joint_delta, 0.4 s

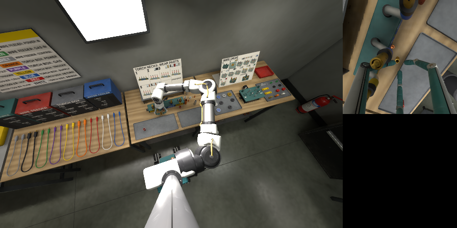R joints 99 28 -117 91 -83 67 64, 516 -61 70, -1 0 -100, -100 8 1, 30, tips 0 -21 199, 18 11 200, -18 10 199. Torso joints 397. Base. Camera 49 -24 1079, 38 -12 -92, -30 -95 0

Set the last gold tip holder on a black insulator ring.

R489494499479495492489499t500500500i500500500m500500500 B500500500
